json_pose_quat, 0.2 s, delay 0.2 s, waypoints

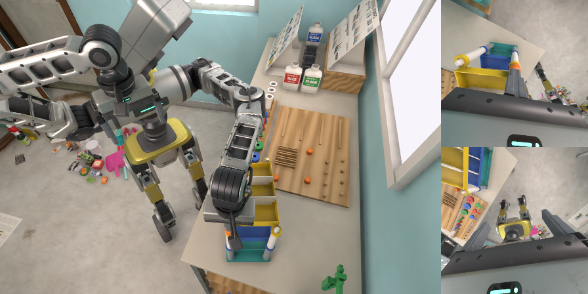R 279 -75 499, 0 0 -100, 0 -100 0, 110. L 542 17 313, 1 0 -100, -61 -79 0, 0. Base. Camera 737 -102 929, -54 30 -78, 52 85 -4
{"right": {"position": [0.279, -0.075, 0.499], "rotation": [0.000, -1.000, 0.000, -0.001], "gripper": 0.110}, "left": {"position": [0.542, 0.017, 0.313], "rotation": [0.001, -0.946, 0.324, -0.005], "gripper": 0.000}, "base": [0.000, 0.000, 0.000]}

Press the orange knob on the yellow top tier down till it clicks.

{"right": {"position": [0.281, -0.074, 0.499], "rotation": [0.000, -1.000, 0.000, 0.000]}, "left": {"position": [0.542, 0.018, 0.323], "rotation": [-0.003, -0.947, 0.322, -0.001]}, "base": [-0.001, 0.000, 0.000]}
